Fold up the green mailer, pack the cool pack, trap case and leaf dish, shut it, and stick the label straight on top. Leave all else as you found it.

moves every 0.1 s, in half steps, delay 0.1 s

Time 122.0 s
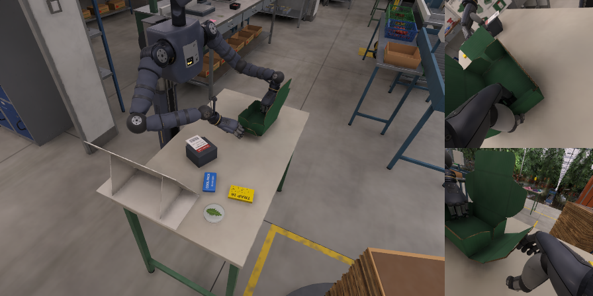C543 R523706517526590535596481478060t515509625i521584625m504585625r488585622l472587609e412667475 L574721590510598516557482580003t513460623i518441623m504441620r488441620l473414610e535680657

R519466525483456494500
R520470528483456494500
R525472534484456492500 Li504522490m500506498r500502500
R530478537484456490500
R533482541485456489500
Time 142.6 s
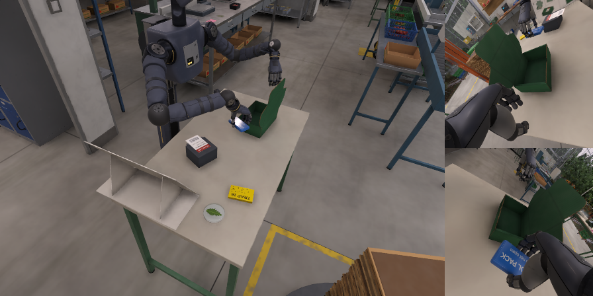C543 R529695522500600500576500565053t515512624i521580625m504580625r487580622l473577609e439650467 L581686619500600500494500600034t515478624i521429625m504429625r487428622l472426609e526673684

R559500588500476500500
R561502588500476500500
R561502588501476498500t499515498r501498500
R560504584501478498500
R553514567500482500500
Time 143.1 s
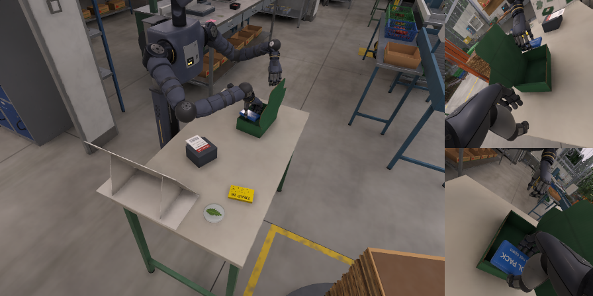C543 R545695545500600500559500581053t515512624i521580625m504580625r488580622l473577609e465653479 L581686619500600500494500600034t515478624i521429625m504429625r487428622l472426609e526674684

R545524547500486500500
R526518524501492498500
R508506507
hold
hold
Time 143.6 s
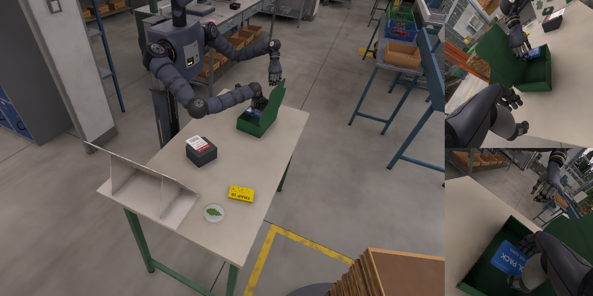C543 R554699554500600500552500585053t515512624i521580625m504580625r488580622l473577609e477655490 L581686619500600500494500600034t515478624i521429625m504429625r487428622l472426609e526674684

hold
hold
R503530497e499506504
R504562493
R502582494
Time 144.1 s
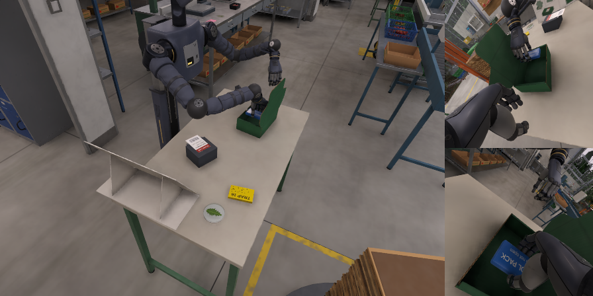C543 R554703553500600500552500585053t515512624i521580625m504580625r488580622l473577609e476655490 L581686619500600500494500600034t515478624i521429625m504429625r487428622l472426609e526673684

R501582498
R500570500
R499552502
R498528499
R500508500
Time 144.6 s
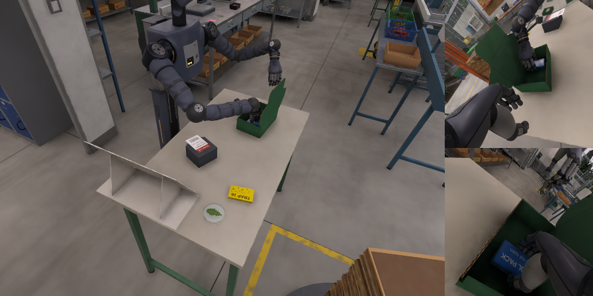C543 R554721553500600500552500585053t515512624i521580625m504580625r488580622l473577609e475664494 L581686619500600500494500600034t515478624i521429625m504429625r487428622l472426609e526673684

hold
hold
Rt501512499i499494499m500497499
R498500499t500504500i500498500m500499500r500499500
Rt500499500i500501500m500501500r500501500l500501500
Rt500498500i500502500m500502500r500503500l500503500
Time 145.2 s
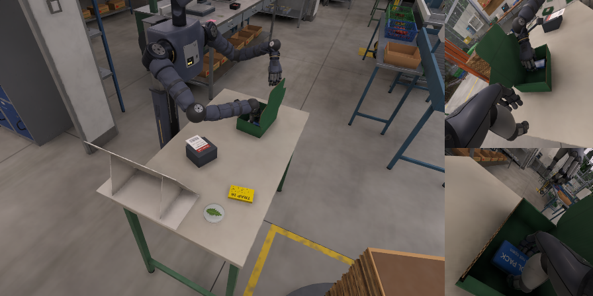C543 R554722553500600500552500585055t515511624i521581625m504581625r488581622l473577609e474664494 L581686619500600500494500600034t515478624i521429625m504429625r487428622l472426609e526673684

Rt500497500i500503500m500503500r500504500l500504500
Rt500496500i500504500m500504500r500505500l500505500
Ri500504500m500504500r500505500l500509500
Rr500503500
hold
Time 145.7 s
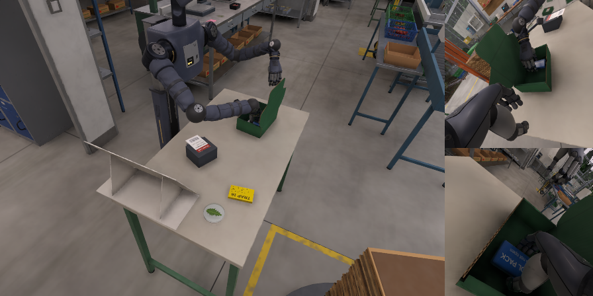C543 R554722553500600500552500585064t515507624i521586625m504586625r488587622l472587610e474664494 L581686619500600500494500600034t515478624i521429625m504429625r487428622l472426609e526673684

Rl500501500
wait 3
Rt500501500
hold
hold
R497472501
R497444501
R497424501e507464479
R495420503e509462480
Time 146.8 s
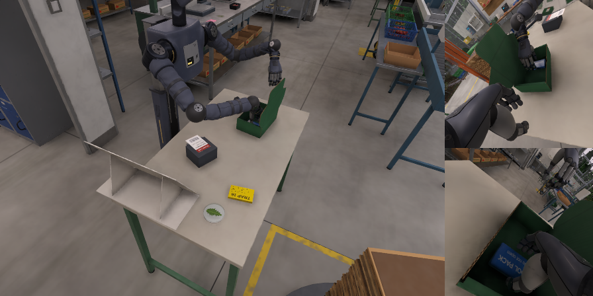C543 R554716553500600500552500585065t515507624i521587625m504586625r488587622l472589609e474662493 L581686619500600500494500600034t515478624i521429625m504429625r487428622l472426609e526673684

R497424501e510464484
R497436501
R497460501
hold
hold
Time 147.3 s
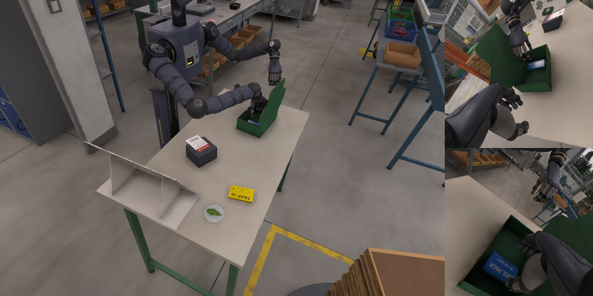C543 R553699553501600500552500585065t515507624i521587625m504587625r488587622l472589609e476654489 L581686619500600500494500600034t515478624i521429625m504429625r487428622l472426609e526673684

hold
R483486482500514500500t500492500i500509500m500509500r500508500l500507497
R463472460500528500500t500484499i500514500m500517500r500516500l500512495
R444476435500542500500i500511500
R433490423502550501500i500506500
